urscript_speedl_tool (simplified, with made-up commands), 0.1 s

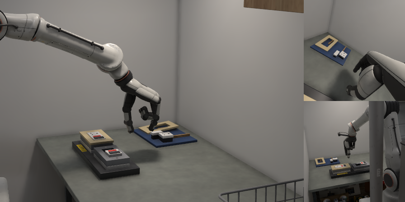R -33 516 1731, -4 100 4, 92 2 38, 34, tips 21 28 177, 21 106 178, 9 62 105, -14 57 94, -30 55 85. Camera 1485, 0 24 97, 100 -1 0

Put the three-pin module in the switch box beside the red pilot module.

speedl(in_tool([0.124, 0.179, 0.009, 0.01, 0.10, 0.03]), a=5)
rq_move(191)
set_thumb([0.000, 0.000, 0.000])
set_index([0.000, 0.000, 0.000])
set_middle([0.000, 0.000, 0.000])
set_ring([0.000, 0.000, 0.000])
set_little([0.000, 0.000, 0.000])
